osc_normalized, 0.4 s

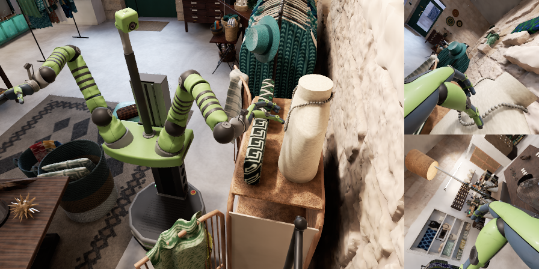R 506 -283 762, 91 42 -1, 41 -90 -17, 118, tips 15 -28 141, 23 110 144, 6 110 144. L 281 783 695, -33 91 -25, 94 32 -8, 54, tips 15 -6 146, 23 -75 144, 6 -76 144. Camera 1180 779 1375, -71 -25 -66, -27 96 -7

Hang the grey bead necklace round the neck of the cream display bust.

[-0.002, 0.000, 0.001, 0.000, 0.000, 0.000, -1.00, 0.000, 0.000, 0.000, 0.000, 0.000, 0.000, 0.000, 0.000, 0.000, 0.000, -0.159, 0.020, 0.000, 0.000, 0.000, 0.08, 0.000, 0.000, 0.000, 0.000, 0.000, 0.000, 0.000, 0.000, 0.000]
